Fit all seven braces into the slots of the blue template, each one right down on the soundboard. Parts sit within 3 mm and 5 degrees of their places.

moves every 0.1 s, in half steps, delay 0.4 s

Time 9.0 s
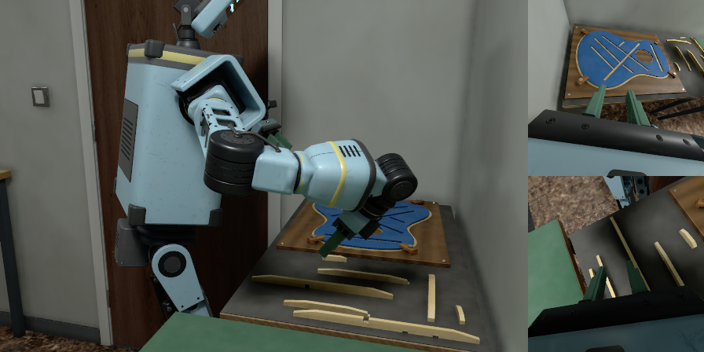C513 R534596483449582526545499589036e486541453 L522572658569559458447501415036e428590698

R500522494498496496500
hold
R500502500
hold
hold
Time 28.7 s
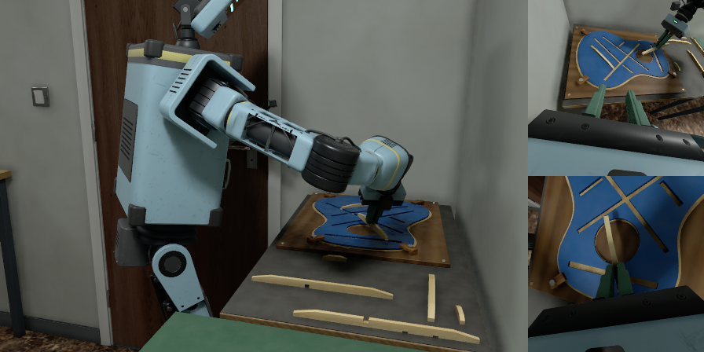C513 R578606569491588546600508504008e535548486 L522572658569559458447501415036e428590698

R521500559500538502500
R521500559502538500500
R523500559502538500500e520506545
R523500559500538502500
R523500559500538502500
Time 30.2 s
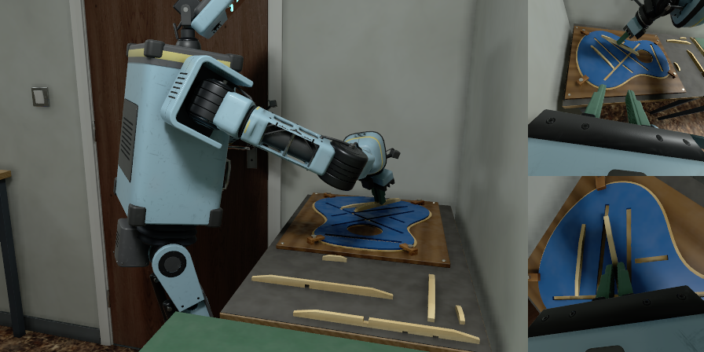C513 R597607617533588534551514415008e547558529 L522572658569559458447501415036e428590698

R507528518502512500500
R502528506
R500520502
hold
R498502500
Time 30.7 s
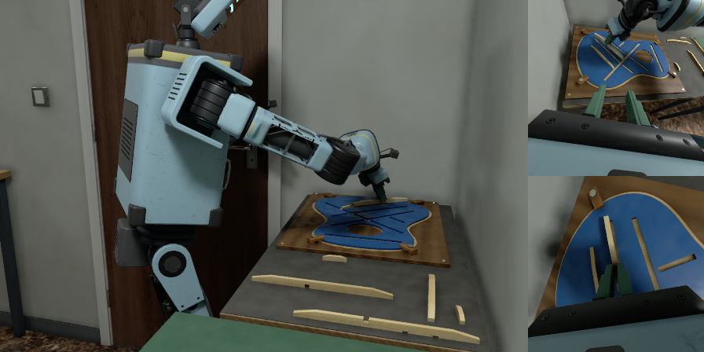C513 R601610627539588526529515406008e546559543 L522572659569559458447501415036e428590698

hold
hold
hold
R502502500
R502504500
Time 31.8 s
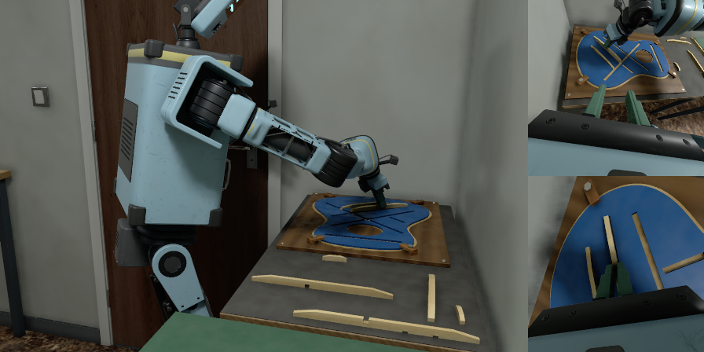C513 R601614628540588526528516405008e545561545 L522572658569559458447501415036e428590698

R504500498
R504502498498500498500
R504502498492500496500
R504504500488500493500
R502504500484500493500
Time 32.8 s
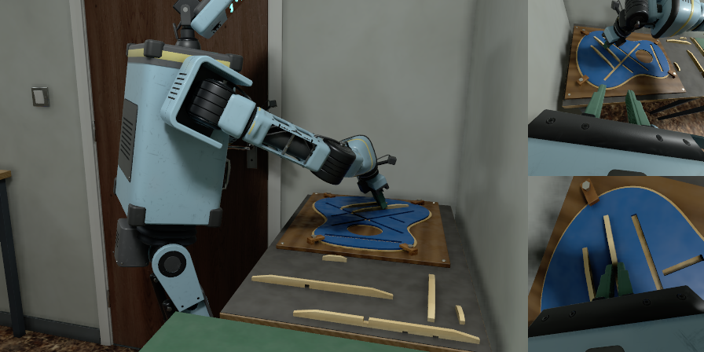C513 R602616628543588518529506404008e544560548 L522572658569559458447501415036e428590698

hold
hold
R500500498500500500528
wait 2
R500498502
hold
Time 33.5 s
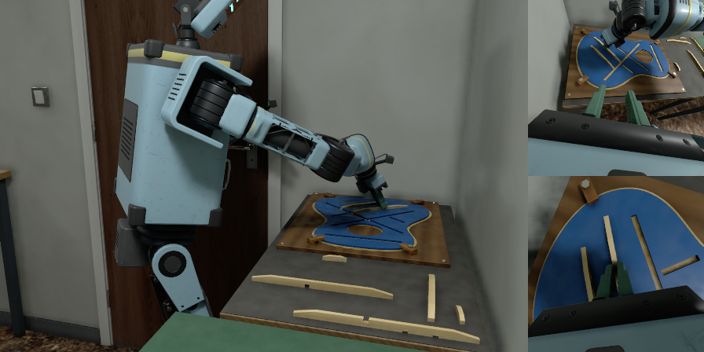C513 R602616628545588514529500404008e544559551 L522572659569559458447501415036e428590698

hold
hold
hold
R500488500
R500476498
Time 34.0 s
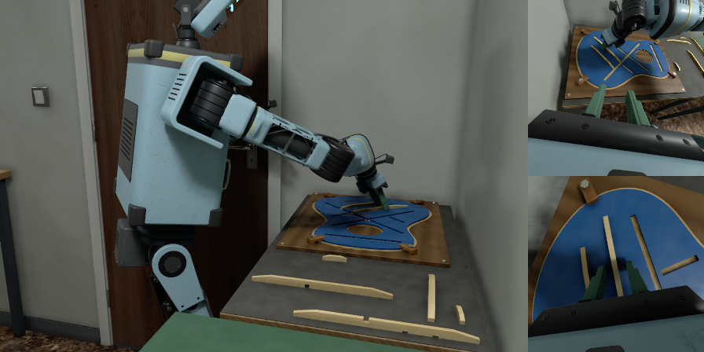C513 R602616628545588514529500404036e544559551 L522572658569559458447501415036e428590698

R497466484500502498500
R490466464500504498500
R483474435500506498500
R476488411502508498500e508500406
R472498397502510498500
R473500393502512498500
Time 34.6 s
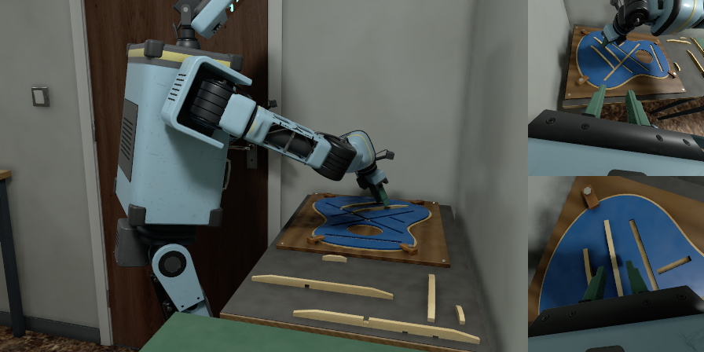C513 R602611626546588514528500404036e545558549 L522572659569558458447501415036e428590698

R471504391500512498500
R471500391500512498500
R471500391500512498500
R471502391500512496500
R471502391500510496500
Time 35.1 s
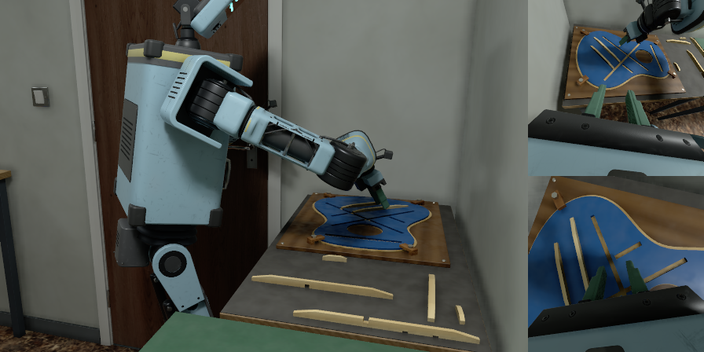C513 R595607600550586510519500402036e545558518 L522572658569559458447501415036e428590698

R471500393500510498500
R471500393500512498500
R471500391500512496500e454458412
R471500391500512496500e450450416
R471502391500512498500e445446424
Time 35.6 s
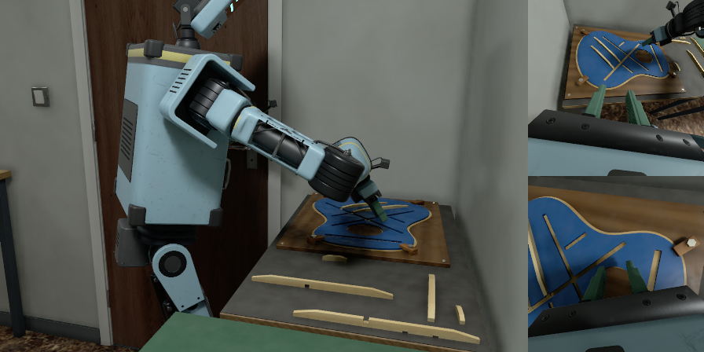C513 R586607570554584505509500400036e536555491 L522572658569558458447501415036e428590698

R473500391500512498500
R471502391500512498500
R469502391500510496500
R471500391498510496500
R471500393498512498500
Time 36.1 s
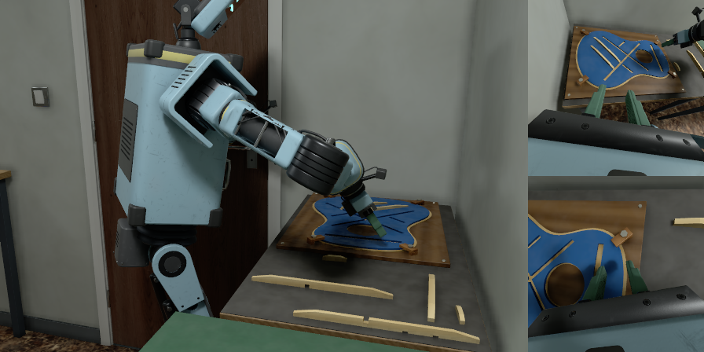C513 R578607541557582499498500400036e521541469 L522572658569558458447501415036e428590698

R471500395500512498500
R476500413500508498500
R481500431500506498500
R485500441498506498500e468470491
R486500445498506498500e459486486
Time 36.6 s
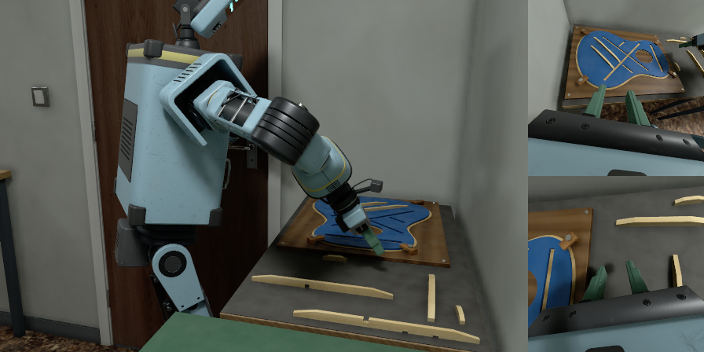C513 R570607511560580492487500401036e505521457 L522572658569558458447501415036e428590698

R490498452500506498500e451502484
R490498454500504498500e449508486
R488500455498504498500e450510488
R488500455498504498500e452508490
R488498447500506498500e446506490
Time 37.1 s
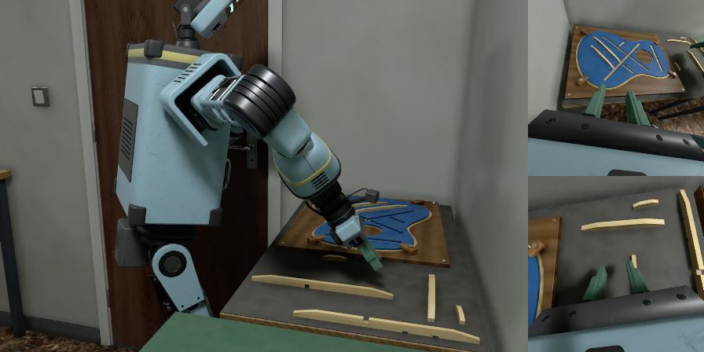C513 R565607493561578488481500402036e494514454 L522572659569559458447501415036e428590698

R479500421498508498500e430502491
R472502401498510496500e420498493
R472504399498510496500e424502497
R480506413498508496500e436514499
R485520441500506498500e458526500
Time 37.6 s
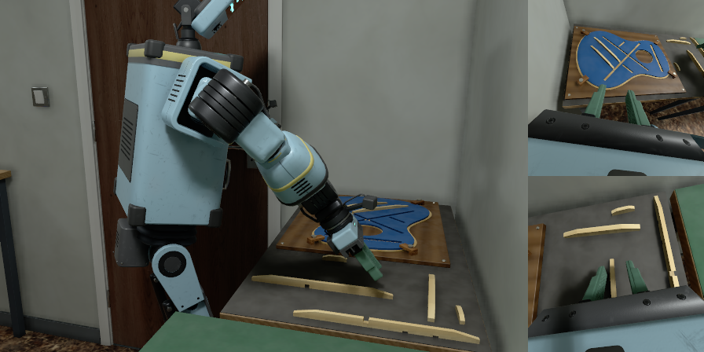C513 R562607480562577485477500403036e479516451 L522572659569558458447501415036e428590698

R491526468500504500500e478526499
R497522486e490526500
R500516496
hold
hold
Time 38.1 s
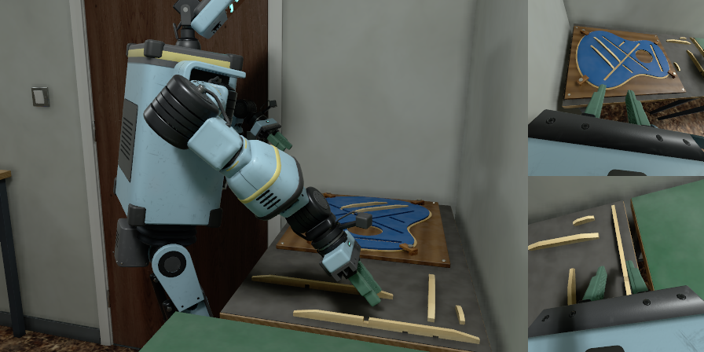C513 R555610458562575480469500405036e465520450 L522572658569558458447501415036e428590698

hold
hold
hold
R506504498500500498495
R514510495498502498500
R522518493498502498500
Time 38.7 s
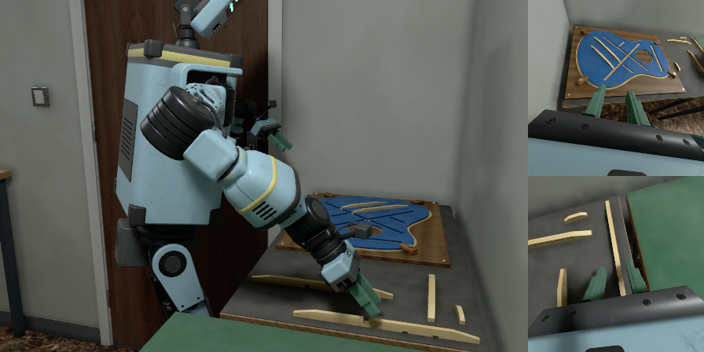C513 R555613457562576479469500405036e464523450 L522572658569559458447501415036e428590698

R522524493
R514520495500500498500
R506512496
R500506500
R500502500
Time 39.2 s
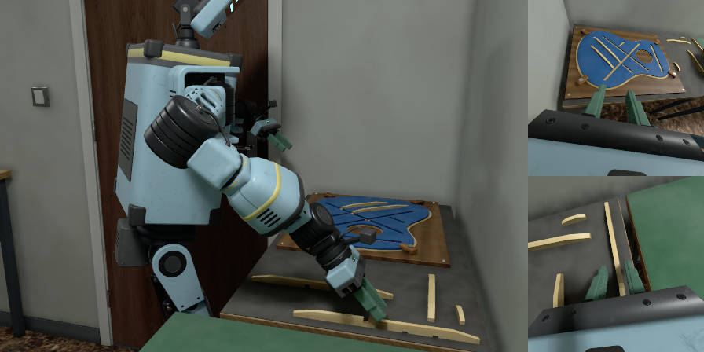C513 R559616455563575478468500405031e466528450 L522572658569559458447501415036e428590698

hold
R500500500500500500469
hold
hold
hold
hold
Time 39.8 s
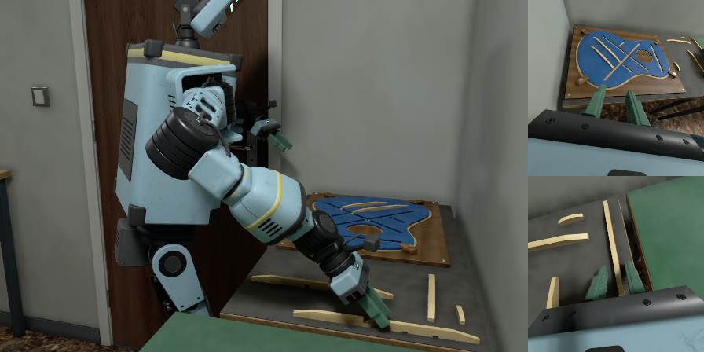C513 R560618455563574478468500405031e466531451 L522572658569559458447501415036e428590698

hold
hold
hold
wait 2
R500490500
R500476500
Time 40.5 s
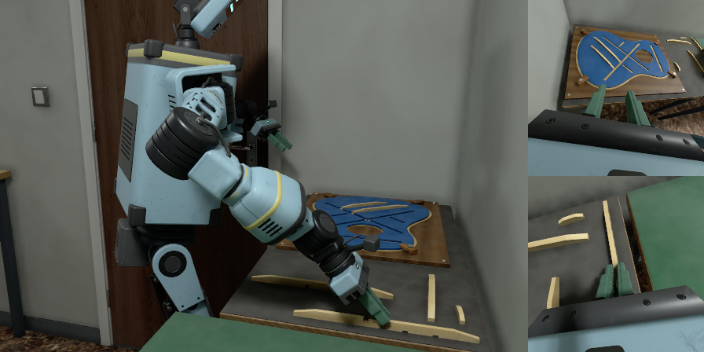C513 R560618455563574478468500405008e466531451 L522572658569559458447501415036e428590698

R502458502
R502446508500496500500
R505452528500488500500
R508468548498480500500
R511484569498472500500
R513494581498464500500
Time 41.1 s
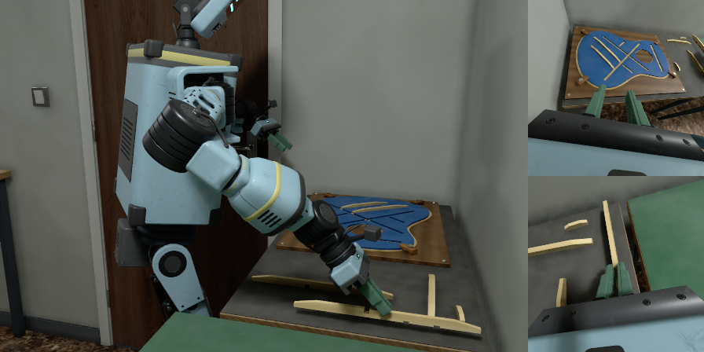C513 R560610456563574479469500405008e464526450 L522572658569559458447501415036e428590698

R512500587498462500500
R512500589500462500500
R510500589500462500500
R512500589498462500500
R512502587498462500500
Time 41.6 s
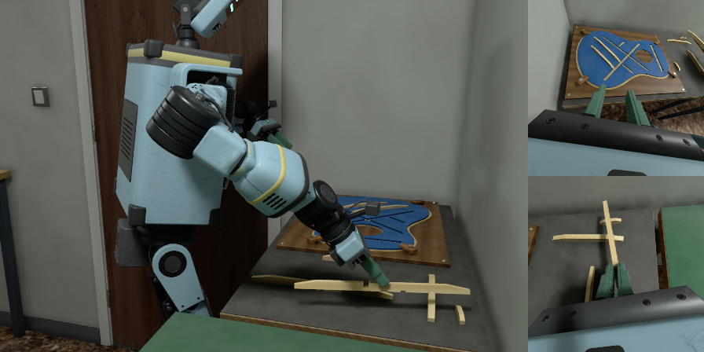C513 R563605472567574493492498400008e467522450 L522572658569559458447501415036e428590698

R510502587500462500500
R508500586500462498500
R508498586498462498500
R508500586498462498500
R510502587498464500500
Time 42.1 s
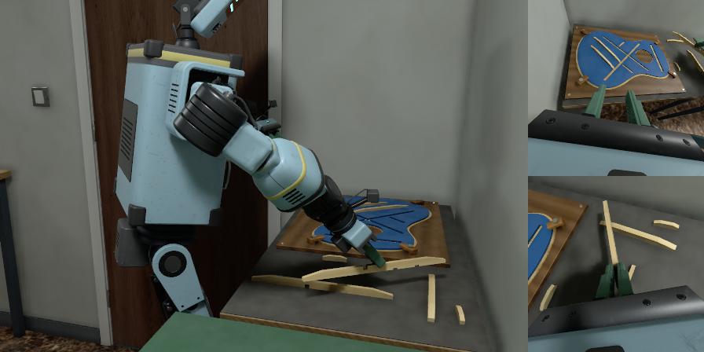C513 R567606498564574518531496405008e481521450 L522572658569559458447501415036e428590698

R510500585498464500500
R508500584500462498500
R508500584500462498500
R508500584498462498500
R508500584498462496500
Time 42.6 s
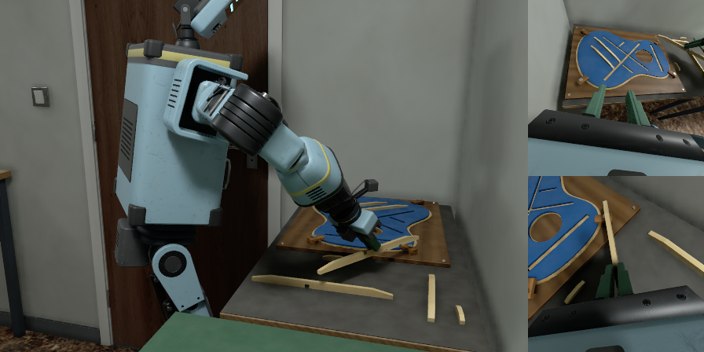C513 R570606522555574538562494422008e496522454 L522572658569559458447501415036e428590698

R510500585500462496500
R510500583500464498500
R508498582498464498500
R508500582498462496500
R508500582498462496500
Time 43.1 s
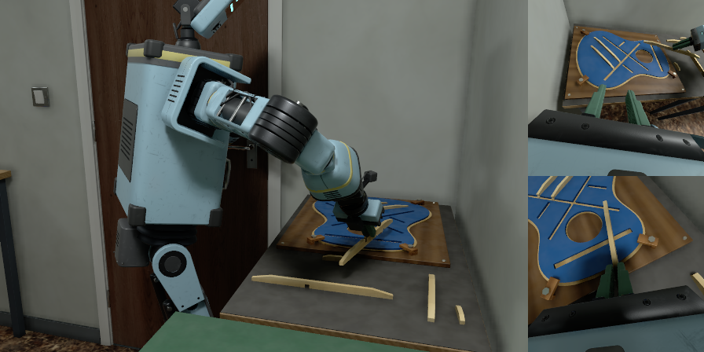C513 R572606545540574554585492449008e512528461 L522572658569559458447501415036e428590698

R508500582500462496500e560514553
R507500580500462498500
R509502580498462498500
R509502580498462496500
R507502580500464496500
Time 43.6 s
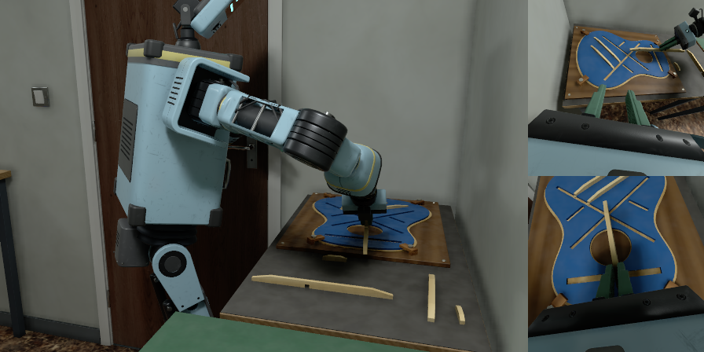C513 R574606568520574565598489482008e527534473 L522572658569559458447501415036e428590698

R507502580500464496500
R509502580500462498500
R509500578500462498500
R507502576500464496500
R507506570500468496500
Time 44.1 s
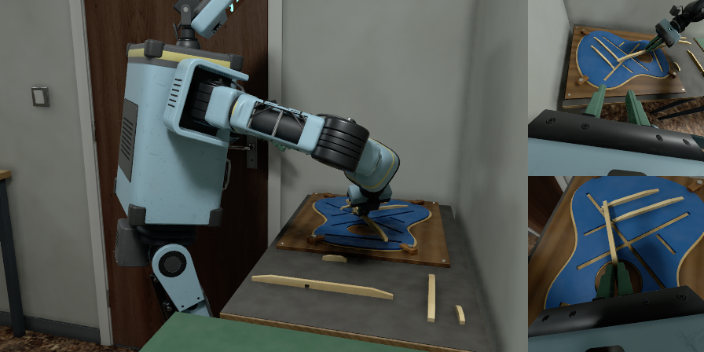C513 R576606590498574568598487517008e541540491 L522572658569559458447501415036e428590698

R504516552500476498500
R503522534500484498500
R501522516
R502518504500498500500
hold
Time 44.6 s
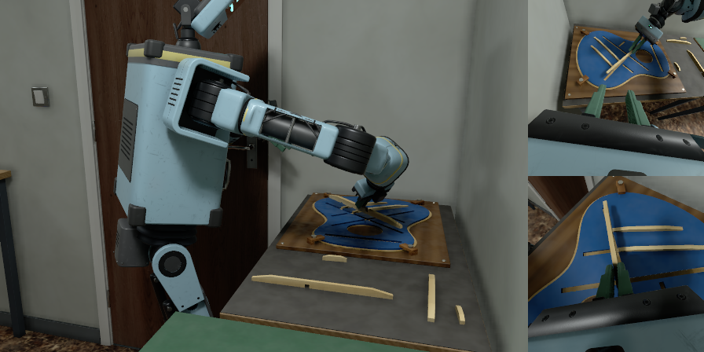C513 R578607609478573564588486546008e549546513 L522572659569559458447501415036e428590698

hold
R500500500
hold
hold
hold
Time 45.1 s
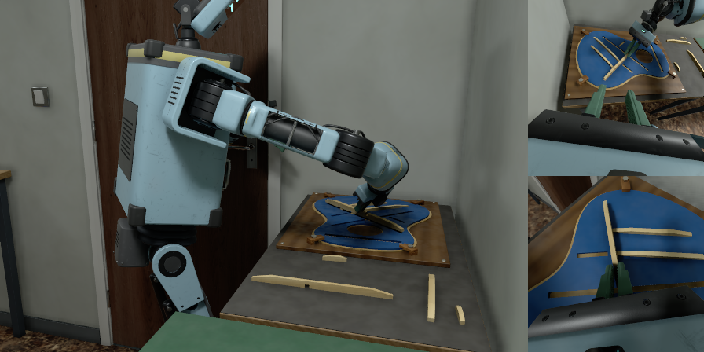C513 R578611612476573564586485549008e549549517 L522572658569559458447501415036e428590698

hold
R502500502502500500500
R502500504502498500500
R500504504
R500506502
R500508498
R498508496500500500500
R498510494
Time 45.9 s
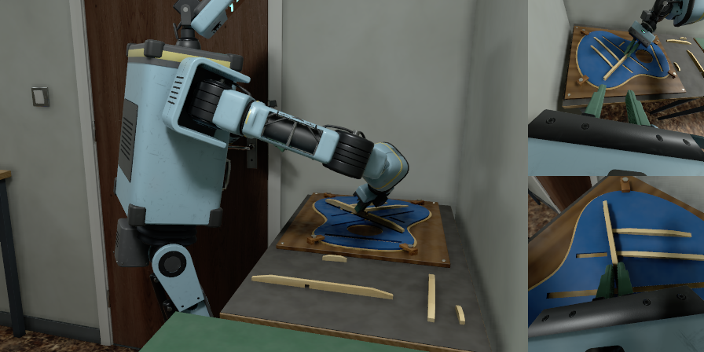C513 R579611612476573564586485550008e549549518 L522572658569559458447501415036e428590698

R498510494498500504500
R498510494494500506500
R500512494492500510500
R502508498489500512500
R504502500489500514500
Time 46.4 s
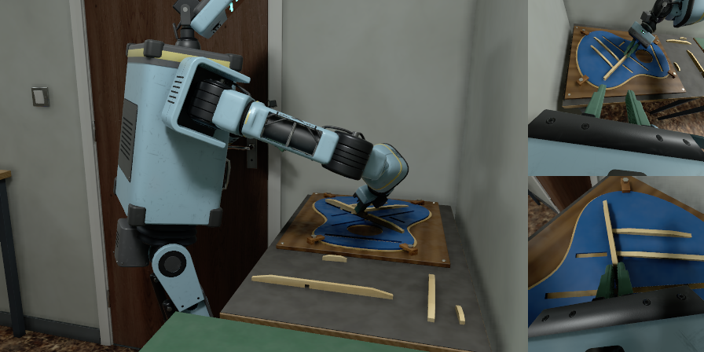C513 R579612612475572565586485549008e548550517 L522572658569559458447501415036e428590698

R504500502491500512500
R502500504494500508500
R498500506
hold
R498502504500500500500
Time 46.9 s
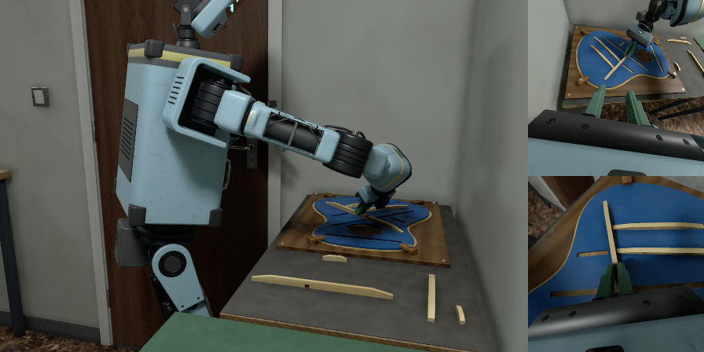C513 R579613612468574560586497550008e549550522 L522572659569559458447501415036e428590698

R500502500
R502502498
R504502496
R504502494
R502504496
hold
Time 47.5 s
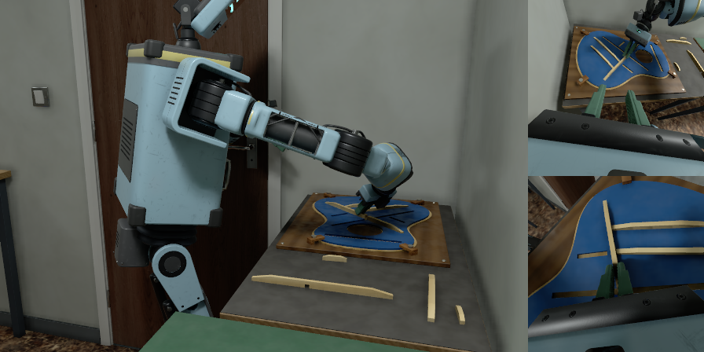C513 R579613612466574558586500550008e550550525 L522572658569559458447501415036e428590698

R500506500
hold
hold
R500506500500500500528
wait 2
R500498502500500500500
hold
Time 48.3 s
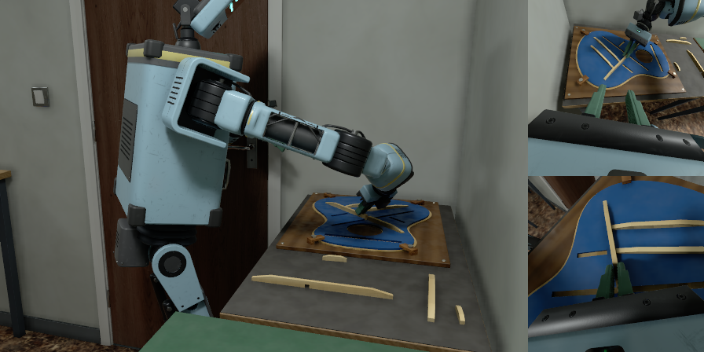C513 R579613612466574558586500550008e549550525 L522572658569559458447501415036e428590698

hold
R500494500
R500486500
R500470498e506476492
R500454498e509468488
